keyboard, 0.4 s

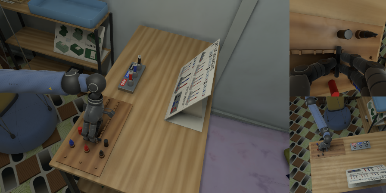R -157 852 489, -8 95 -31, -29 -32 -90, 6, tips 0 -15 176, 15 15 177, -15 14 178. Base. Camera 886, 6 76 65, 100 -8 0

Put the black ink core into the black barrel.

> r11 s1 x6 thumb 0 1 1 index 0 1 1
